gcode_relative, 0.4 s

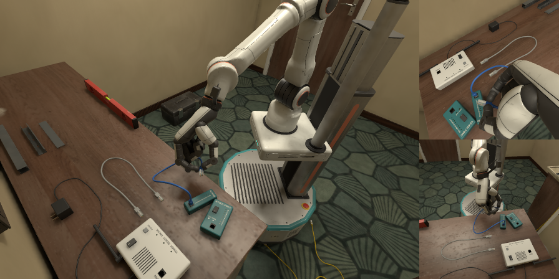R 458 415 887, -30 61 -73, 92 -2 -40, 0, tips 25 50 154, 26 79 157, 9 64 89, -14 61 80, -31 59 73. Camera 480 824 1402, -7 -73 -68, -100 3 7

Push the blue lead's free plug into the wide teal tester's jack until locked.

G91 G1 X1.1 Y31.2 Z3.8 A-2.8 B11.2 C-12.0 S0.2
